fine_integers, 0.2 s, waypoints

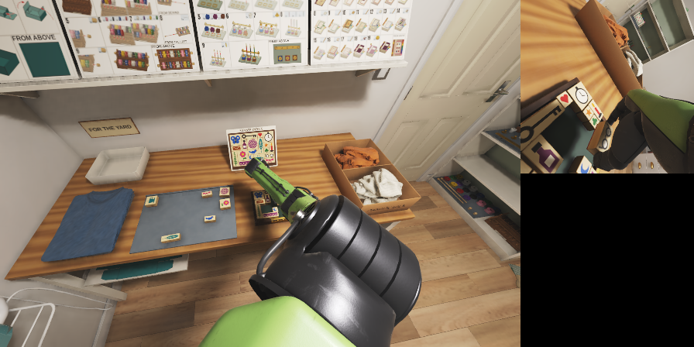R 321 -506 90, -33 21 -92, -60 -80 4, 31, tips 14 15 125, 15 79 126, 6 43 71, -10 40 63. Base. Head -52 49. Camera 98 -62 828, 41 -52 -75, -78 -62 0
32069,-50557,9005,-28354,9605,5926,3066,1433,1529,12467,1501,7864,12555,622,4326,7141,-996,4020,6316,0,0,0,-9008,8510

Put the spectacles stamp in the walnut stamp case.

32137,-50462,9047,-28407,9489,5908,2734,1506,1702,12443,1524,7823,12535,620,4320,7269,-998,4020,6441,-1,0,-1042,-8985,8510
